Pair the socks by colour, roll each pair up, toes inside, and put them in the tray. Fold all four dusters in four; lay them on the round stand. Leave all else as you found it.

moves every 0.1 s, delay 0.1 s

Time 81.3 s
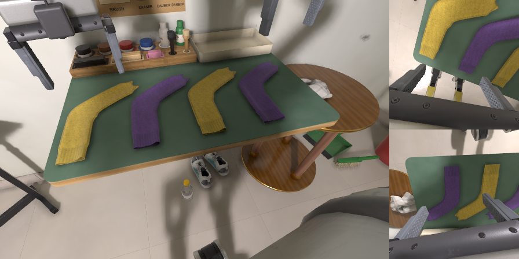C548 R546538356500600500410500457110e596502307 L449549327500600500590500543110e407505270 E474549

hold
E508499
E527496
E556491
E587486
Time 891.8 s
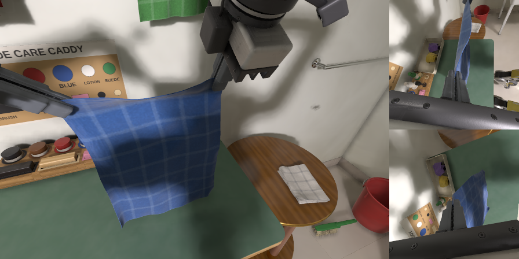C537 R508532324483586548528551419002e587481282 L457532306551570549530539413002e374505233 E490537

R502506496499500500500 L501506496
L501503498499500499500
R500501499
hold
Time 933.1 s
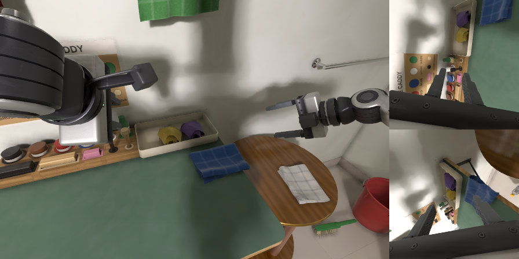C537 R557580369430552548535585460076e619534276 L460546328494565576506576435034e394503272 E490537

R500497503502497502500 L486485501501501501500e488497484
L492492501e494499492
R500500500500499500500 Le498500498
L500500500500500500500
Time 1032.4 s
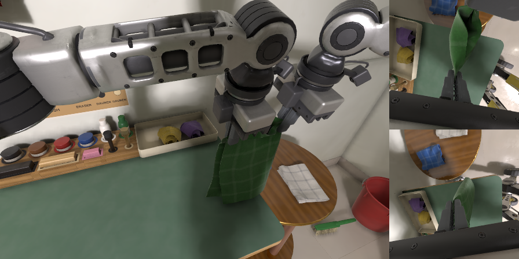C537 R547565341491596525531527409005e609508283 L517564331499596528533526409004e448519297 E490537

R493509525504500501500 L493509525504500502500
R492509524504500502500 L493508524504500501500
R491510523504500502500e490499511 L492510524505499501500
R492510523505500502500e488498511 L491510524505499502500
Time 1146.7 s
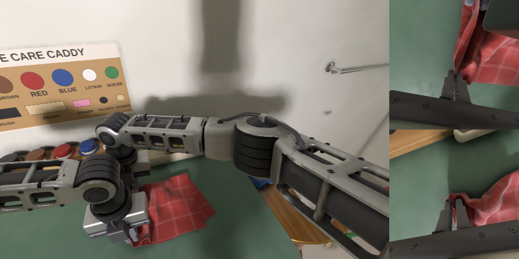C537 R456614331498600500597502524009e525551309 L462615301505600501597495524004e393547278 E490537

R499491499500501499500 L497489499500501502500
R499491500 L498490499499501503500
R498493500500500499500 L498492499
R498495500 L499494500
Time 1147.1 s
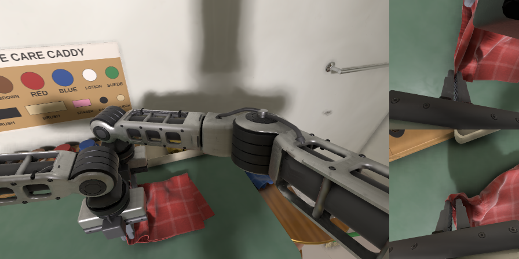C537 R455610331499600500597501523009e524549309 L461610301501600500597499522004e393544278 E490537

L499497500
hold
hold
R500495500500501500500 L499495499500501501500
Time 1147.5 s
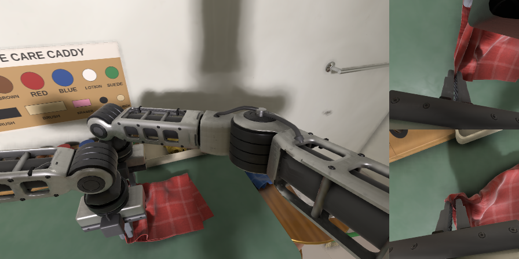C537 R455609331500600499597501523009e523548309 L461609301501600500597499522004e393543278 E490537

R499489499500502500500 L497488498500502501500
R498482499500503501500 L496481498500503502500
R498477499500503501500 L495477498499504502500
R499473499500504501500e502483504 L494474498499504502500
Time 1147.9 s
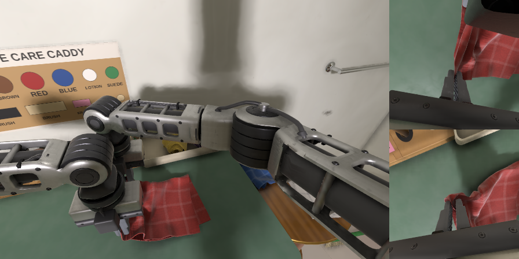C537 R454603330499600499598501519009e524546310 L460603300499600500598501519004e392540278 E490537

R499472499500504501500e503484503 L494472498499504502500
R499472498500504502500e505487503 L494471497499505502500
R500472498500505502500 L495472498499505502500
R500473498500506501500 L497473498500506503500
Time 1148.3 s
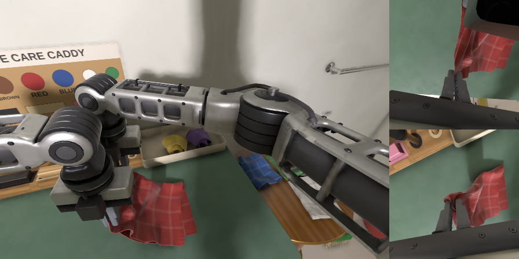C537 R454591330496600500599504513009e525540311 L457591299497600500599503512004e390534277 E490537

R501474498500508501500 L499473499500507503500
R503476498500510502500 L499475500501510502500
R506477498500511502500 L500478501501511502500
R508478498501511502500 L501479500501511502500
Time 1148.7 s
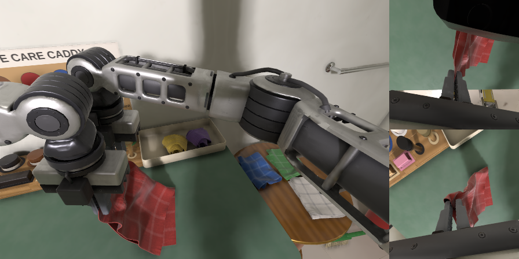C537 R455579329493600501600507497009e528534313 L456579299493600501600507498004e391527277 E490537

R511479497501511502500 L501479500501512502500
R513480498500511502500 L501479500501512502500
R514481498500511502500e518491504 L502481500501512502500
R516483498500512502500e519490504 L502483500501512502500e505487501
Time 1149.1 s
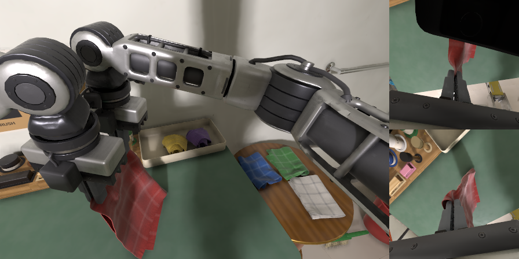C537 R459571328491600503598510483003e533532314 L457570299491600504598510483004e392523278 E490537

R518485497500512502500 L502485500501512502500
R518487498500511502500 L502487500501511502500
R518490498500511501500 L503490500501511502500
R520493498500511501500 L505493500502512502500
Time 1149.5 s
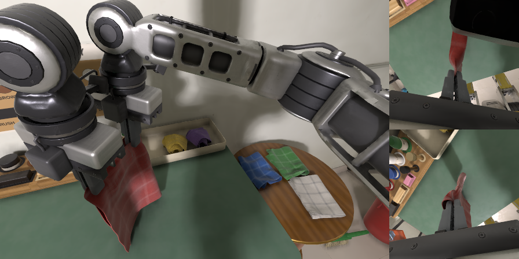C537 R467564327488599505593513466003e542528316 L458564299489599508593513466004e394518278 E490537

R523496498500511501500 L506496500502511501500
R527498499500510501500 L510498501501510501500
R529498500501509501500 L515499502500509500500
R530498502501508500500 L518498503501508500500
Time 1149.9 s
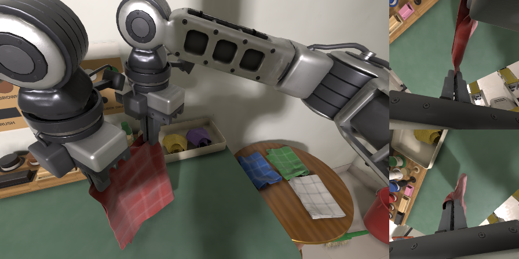C537 R479562326487599508586515451003e555529316 L463562300489599512586515451004e398517281 E490537

R529499502500508500500 L520498503501507500500
R529499503500507500500 L521499503501507500500
R529499503501506500500 L521500504500507501500
R519500503501504500500 L513500502
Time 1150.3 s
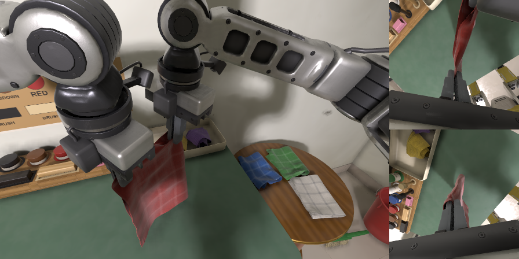C537 R491561326487599510580516442003e567530315 L472561302491599514580516442004e406516286 E490537

hold
hold
R500500502500500499500 L498500498500500500500
hold
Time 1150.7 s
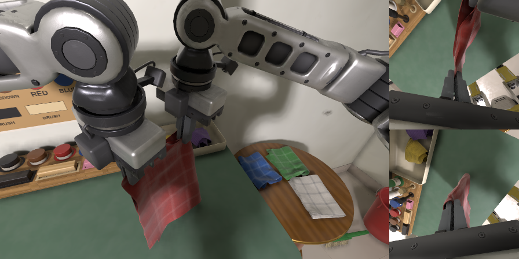C537 R493561326487599510579516441003e568530315 L473561302491598515579516441004e407516287 E490537

R501500502
hold
hold
hold
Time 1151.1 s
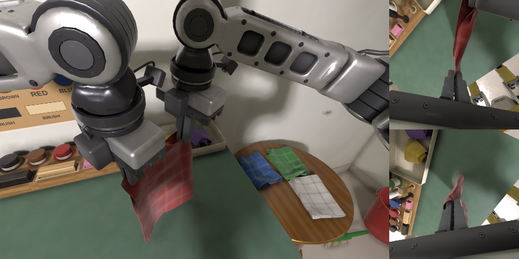C537 R493561326487599510579516441003e568530315 L473561302491598515579516441004e407516287 E490537

R513499503501503500500 L509500501500502500500
R526499504501505500500 L519500503500505500500
R532499504501506500500 L525500504500506501500
R531499504501507500500e529498490 L525500504500506501500
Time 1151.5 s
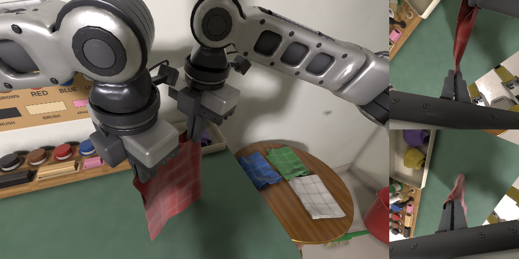C537 R501561327487599511575517436003e576531312 L480561303492598516576517437004e413515290 E490537

R530499504501507500500 L524500504500506501500e523494508
R531499503501506499500 L525499504500506501500e522493507
R531499503500506499500 L526499504501506500500e524496507
R531500503500506500500 L526501504500506500500
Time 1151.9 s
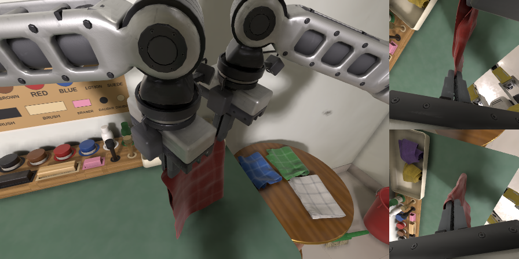C537 R512561327488598513570518431003e585530309 L490561305493598517570517431004e421513292 E490537

R531500502501506500500 L526500505500506501500
R531500502501507500500 L527500504501507501500
R531499501501507500500 L527500504501507500500
R530499499501507500500 L526500504501507500500
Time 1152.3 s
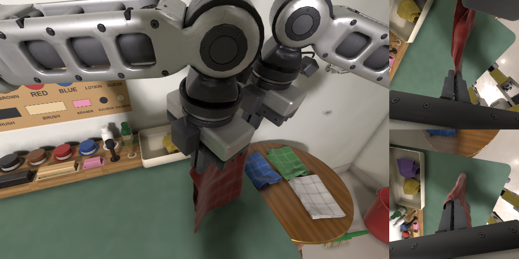C537 R525560327488598515562519424003e596531302 L502561307494598519563519425004e432513295 E490537

R530500498500507500500 L526500504501507500500
R530500497500508500500 L526500504501508500500
R529500495501508500500 L526500503501508500500
R527499492501509500500 L524500502501509500500
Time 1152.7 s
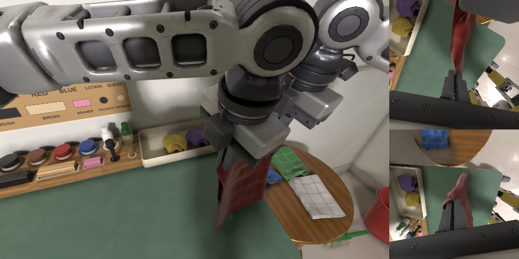C537 R538560326490598517553520418003e606532293 L513561309496598521554520418004e442513296 E490537

R524500489501510501500 L520500501501510500500
R520501488501511501500 L516501500501511500500
R516502487501511500500 L511503499501511500500
R512503488500511500500 L508504498501511500500
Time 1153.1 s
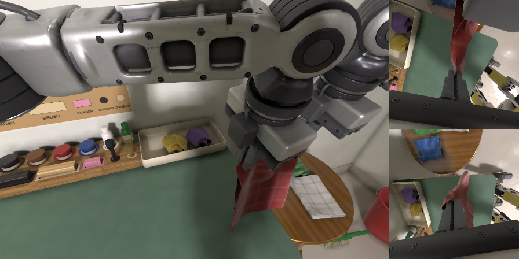C537 R549561320492597521538522410003e615532281 L522561309499597523539521411004e450514295 E490537

R509503491500509500500 L506503499501509500500
R506502493500506500500 L504502499501506501500
R503501496
R501501499 L500500500500501500500
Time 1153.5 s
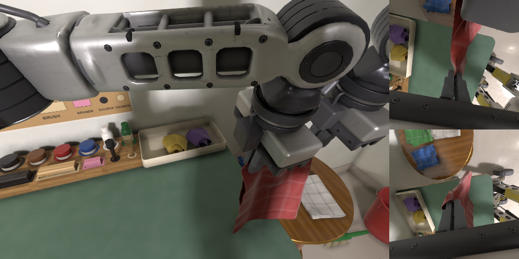C537 R552562317494597522529522407003e617532278 L524562308501597524531522408004e451515296 E490537

R500501500500500500500
R500500500
hold
hold
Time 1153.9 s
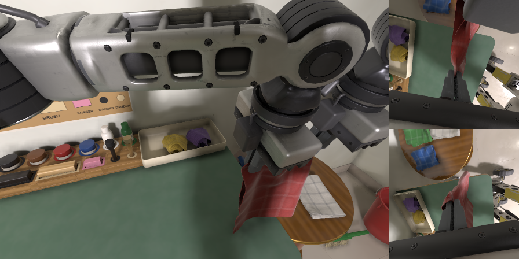C537 R552562317494597522529522407003e618532277 L524562308501597524530522407004e451515296 E490537

hold
hold
hold
hold
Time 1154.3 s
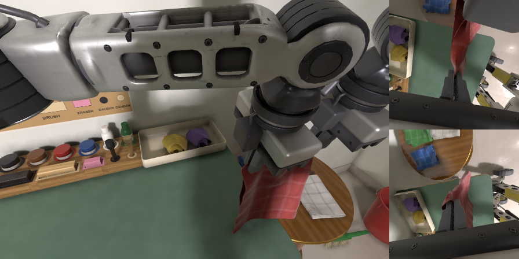C537 R552562317494597521529522407003e618532277 L524562308501597524531522407004e451515296 E490537

R500501501
R499503504501500500500 L499503503501500500500
R498505508 L497505508
R497508512502500501500 L496508513502500501500
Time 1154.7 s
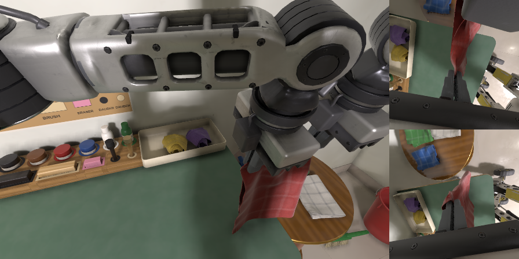C537 R552562318494597522529523407003e617532278 L523563309501597524531523408004e451515296 E490537

R496511516503500501500 L495510516503500501500
R496512519503500501500 L495511518503500501500e496503501
R495511521503500501500 L494511520503500501500e497503501
R494510521503500501500 L494510521504500501500e497503501
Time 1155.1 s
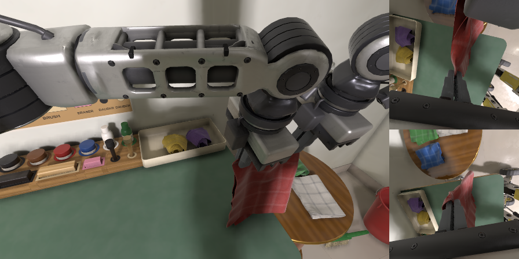C537 R550567325492596526529527408003e616534280 L521567316500596528531527409004e449517296 E490537

R493510521504500501500 L493509521504499501500e496503501
R493509522504500502500 L492509522504499501500e496503501
R493508522504500502500 L492508522504500501500
R493508522504500501500 L493508522504500501500
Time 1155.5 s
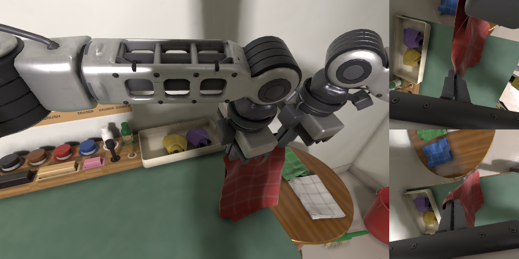C537 R547572336490594531528533410003e613536284 L518572327498594534531533411004e448519297 E490537

R493509521504500501500 L493509521504500501500
R493510521504500501500 L493510521504500501500
R494511520504500501500 L494511520503500501500
R494512520503500501500 L494512520503500501500
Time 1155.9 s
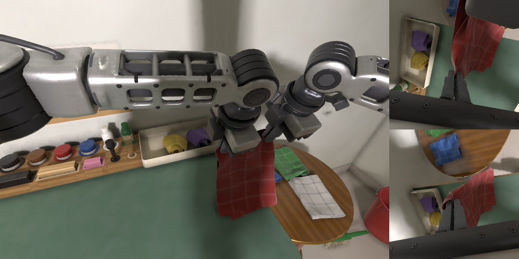C537 R544576345489592536528538412003e610539288 L515576336497592539531538413004e447522297 E490537

R494513519503500501500 L494513519503500501500
R494514518503500501500 L494513518503500501500
R494514518 L494514517503500501500
R495515517502501501500 L495515517502500501500
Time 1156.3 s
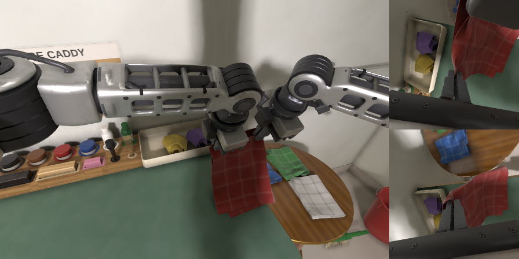C537 R541582353487591539528541413003e608541291 L513582343495591542531541414004e447524298 E490537

R495516516503501501500 L495516517502500501500
R495517515503500501500e494504505 L495518515502500501500e504508500
R495518514 L495518514503500501500e502507500
R496518514502500500500 L495519513e501510500
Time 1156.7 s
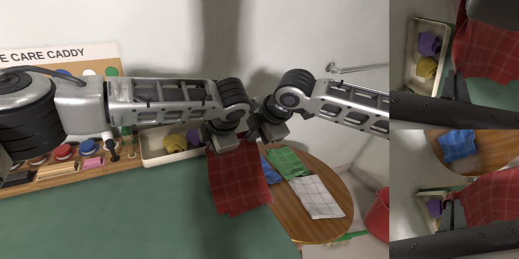C537 R539590360487590542527544414003e604544294 L510590351494589545530545416004e448529298 E490537

R496520512502500500500 L496520512502500500500e503512501
R497519511 L496519511
R497518509501500501500 L497518509
R498515507501500501500 L498515507501500501500
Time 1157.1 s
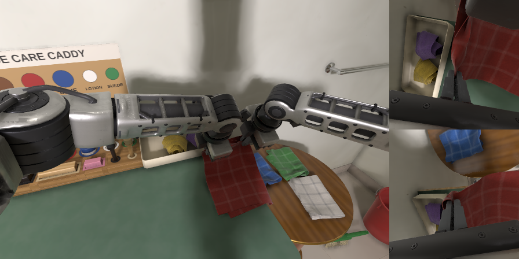C537 R537598365486589544527546415003e602547296 L509598355494588546530546416004e449534298 E490537

R499511504501500500500 L499510505
R500505502 L499505502501500500500
hold
R500500500
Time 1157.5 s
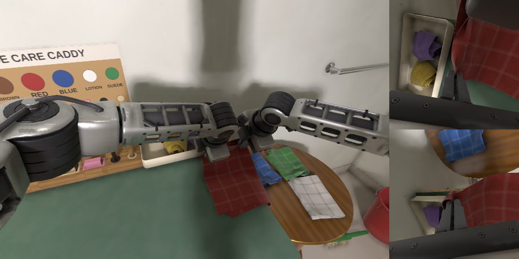C537 R537602366486588545527547416003e601549296 L508602357494588547530547417004e450537298 E490537

L500500500
hold
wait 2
R501498497501500500500 L501498497
R502497493 L502497494501499501500
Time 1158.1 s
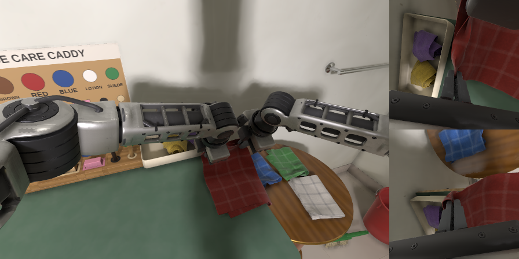C537 R537602366486588545527547416003e601549296 L508602357494588547530547417004e450537298 E490537

R504496489502500501500 L503496490502499501500
R505495487502500501500 L505496486502500501500
R506496485502500501500 L505496485502500501500
R506498484502500501500 L506498484502500501500
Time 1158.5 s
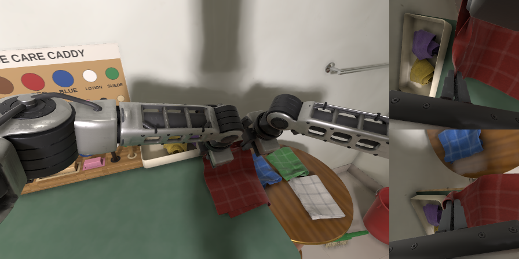C537 R539600361485587547526549417003e605548292 L510600352492587549530549418004e450535298 E490537

R506501483502500501500 L506501483502499501500e503495500
R506502483502500501500 L507502483503499501500
R506504483503500501500 L506503483503500501500
R506505484 L506505484502500501500
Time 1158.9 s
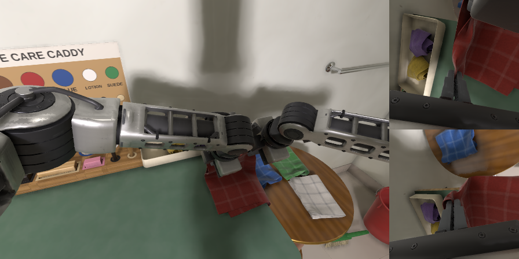C537 R541599355484585550526552419003e610547287 L512599346491585552530552420004e451533298 E490537

R506507484502500500500 L506507484502500501500
R506507485502500500500 L506507484502500501500
R506509485501500501500 L506509484502500501500
R505510486501500501500 L505511486
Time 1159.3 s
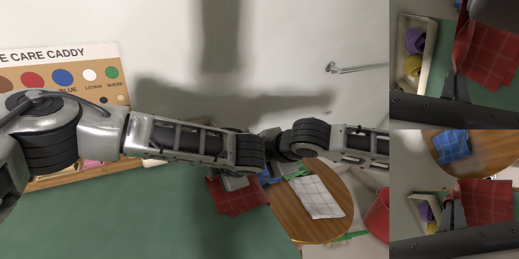C537 R544602347483583553525555421003e615547280 L515602338490583555530555422004e453535297 E490537

R505512486501500500500 L505512487501500500500
R505513487502500500500 L504512487502500500500
R505513488502500501500 L504513487502500501500
R504513488502500501500 L505513488502500501500
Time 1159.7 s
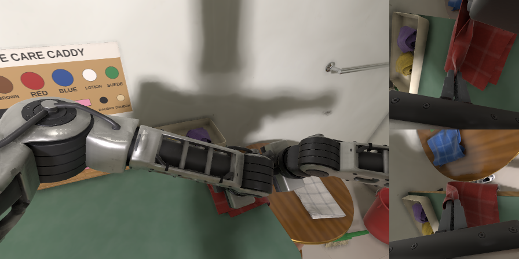C537 R546607342483582554525557422003e617547277 L517607333490582557530557423004e455537297 E490537

R504513489 L505513490502499501500
R504513491502500500500 L503512491e504518497
R503511493 L502510493501500501500e499517498
R502508495501500501500 L501508495502500500500e500513498
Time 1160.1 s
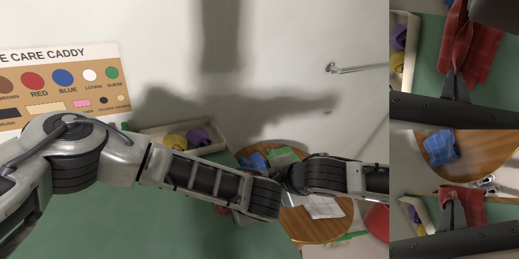C537 R547613337482580557524559423003e618548273 L519613328488580558529559425004e458542296 E490537

R501504497 Le501506499
L501501499
hold
L500500500
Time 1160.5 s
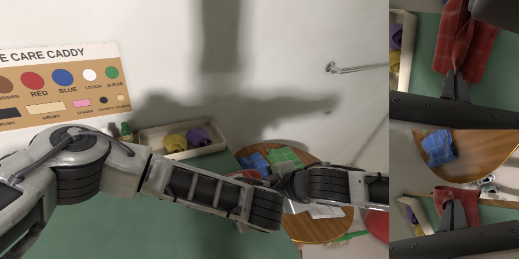C537 R548615335481580557524560424003e619548272 L519615327488579560529560426004e458545295 E490537

hold
hold
R500500501500500500521 L500500500500500500520
hold
R500500500
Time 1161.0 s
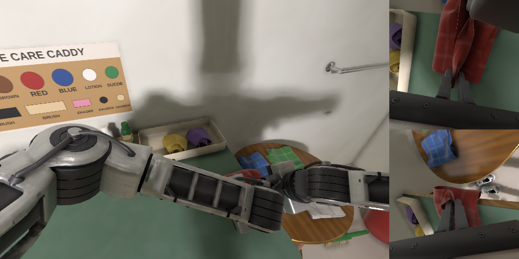C537 R548614336481580557524560424020e619548272 L519615327488579560530560426024e458545295 E490537

hold
hold
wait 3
R501499498 L501499498
R502498495 L501498496
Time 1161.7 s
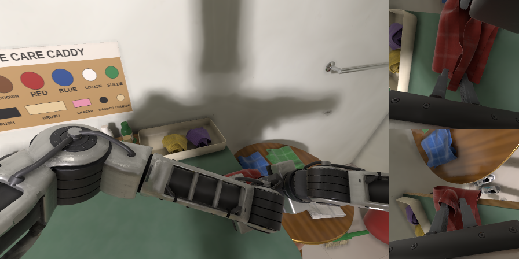C537 R548614335481580557524560424024e619547272 L519614326488579560530560426024e458545295 E490537

R502497492500500499500 L502496493500501501500
R503496491 L503495490
R504495489 L504495489499500500500
R504494489 L503494489
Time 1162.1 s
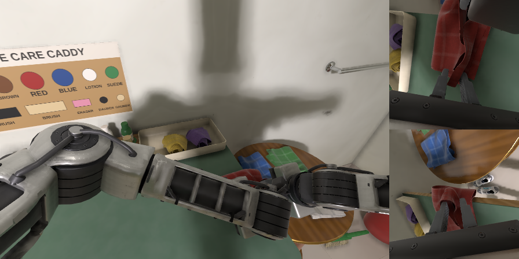C537 R549613332482580557524560424024e620546270 L520613323488579560528560425024e459545295 E490537

R503493489499501500500 L503493489499500500500
R503492490 L503492490
R503491491499500499500 L503491491499500499500
R502490492498499499500 L503490492498500499500
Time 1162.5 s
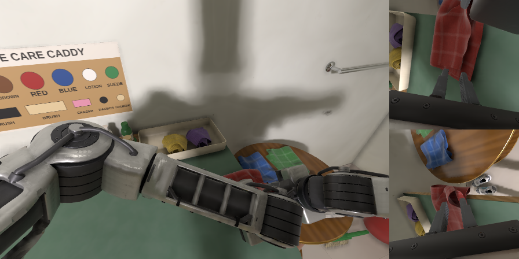C537 R551610327483581557524559423024e622543267 L522610318489580559529559425024e460544295 E490537

R502489493 L502489493
R502489494499500500500 L502489494499501500500
R502489495498500500500 L502489495498501500500
R501489496 L501489496
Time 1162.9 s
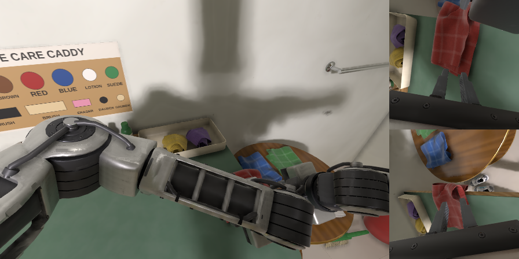C537 R551605324483582555525557422024e623540264 L523605315490582557529557423024e460542296 E490537

R500491497499500499500 L501491497
R501494498 L501494499
R501497500 L500497500
hold
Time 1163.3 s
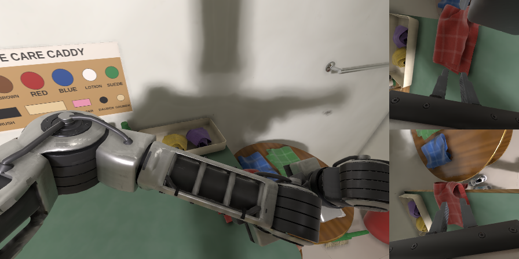C537 R552602323484583554525556421024e623538263 L523601314490582556529556422024e460540296 E490537

hold
L500500500499500499500
hold
L500500500500500500500
R500499500500500500540
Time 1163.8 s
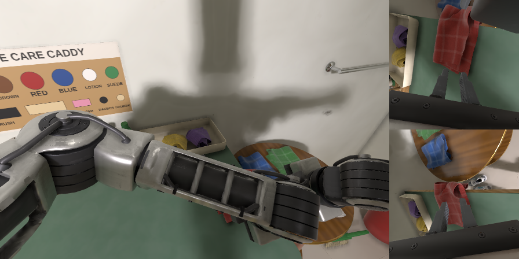C537 R552601323484583554525556421024e623538263 L523601314490583555529555422024e459540296 E490537

R501496501501500501540 L497495499501500501500
R503493502502499501537 L493488498501501501500
R505489503503497501500 L488481497502502501500
R507485504503496502500 L484476497503503501500
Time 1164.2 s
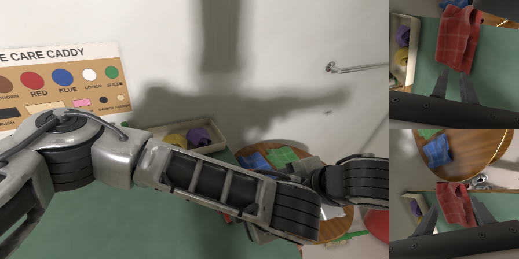C537 R552600324483582555525557422070e624537261 L522599314490582556528557422024e458539296 E490537

R508484504504496502500 L481473496503503502500
R508485505504497502500 L480471497503503502500e482478502
R506487505504497502500 L479472497504503502500
R506489505504496502500e502493486 L478473497504503502500
